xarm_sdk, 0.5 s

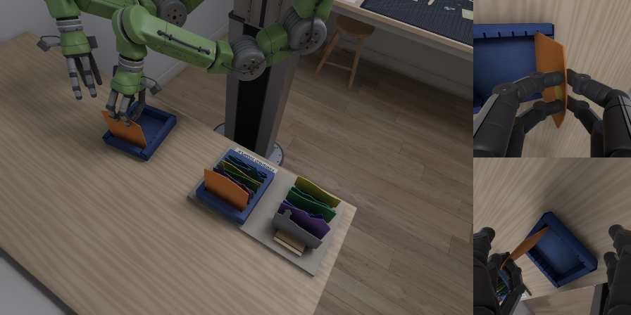R 487 -257 979, 31 35 -89, -56 -68 -47, 126, tips 19 -74 147, 18 74 147, -18 74 147, -18 -74 147. L 494 -111 953, 37 -4 -93, 92 12 36, 0, tips 19 18 146, 18 5 139, -18 7 138, -18 19 147. Base. Camera 811 417 1574, -50 -26 -82, -54 84 6
right.set_servo_cartesian([486.9, -257.5, 978.7, -152.3, -0.9, -40.0])
right.set_gripper_position(850)
right.move_thumb(18.9, -74.2, 147.1)
right.move_index(18.4, 73.6, 146.9)
right.move_middle(-18.4, 74.4, 146.9)
right.move_ring(-18.4, -74.0, 146.7)
left.set_servo_cartesian([493.9, -111.0, 952.8, 158.7, 4.6, 95.9])
left.set_gripper_position(0)
left.move_thumb(18.5, 18.1, 146.4)
left.move_index(18.4, 4.6, 138.7)
left.move_middle(-18.4, 6.9, 137.6)
left.move_ring(-18.4, 19.5, 147.5)
base.move(0.0, 0.0, 0.0)

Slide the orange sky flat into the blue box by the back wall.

right.set_servo_cartesian([487.1, -257.6, 978.6, -152.3, -0.9, -40.0])
right.move_thumb(18.8, -74.1, 147.2)
right.move_index(18.4, 73.6, 147.1)
right.move_middle(-18.4, 74.3, 146.9)
right.move_ring(-18.4, -74.6, 146.9)
left.set_servo_cartesian([493.8, -111.7, 950.4, 158.8, 4.6, 95.9])
left.set_gripper_position(47)
left.move_thumb(18.5, 22.1, 146.4)
left.move_index(18.4, -1.4, 141.7)
left.move_middle(-18.4, 0.9, 140.6)
left.move_ring(-18.4, 22.5, 146.5)
base.move(-0.1, 0.0, 0.0)
